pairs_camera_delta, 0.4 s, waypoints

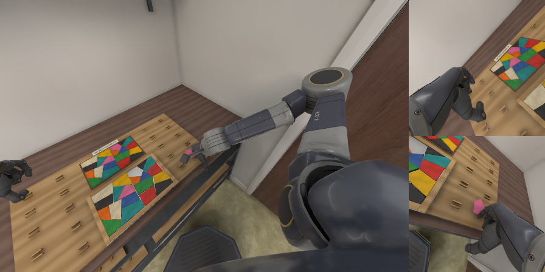R -18 117 615, 8 75 66, -52 -53 67, 50, tips 15 2 125, 15 91 125, 6 44 74, -10 40 66, -21 39 59. L -531 148 414, 0 65 76, 52 65 -56, 31, tips 16 -15 108, 16 -79 108, 6 -43 74, -10 -40 66, -22 -39 59. Base. Camera 1419, 0 -65 -76

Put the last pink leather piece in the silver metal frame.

R: position x=-21 y=-12 z=+10 grip=-1 thumb thumb_x=+0 thumb_y=+0 thumb_z=+0 index index_x=+0 index_y=+0 index_z=+0 middle middle_x=+0 middle_y=+0 middle_z=+0 ring ring_x=+0 ring_y=+0 ring_z=+0 little little_x=-1 little_y=+0 little_z=+0 | L: grip=+1 thumb thumb_x=+0 thumb_y=+0 thumb_z=+0 index index_x=+0 index_y=+0 index_z=+0 middle middle_x=+0 middle_y=+0 middle_z=+0 ring ring_x=+0 ring_y=+0 ring_z=+0 little little_x=+0 little_y=+0 little_z=+0 | base forward=+0 left=+0 turn_left=+0.0
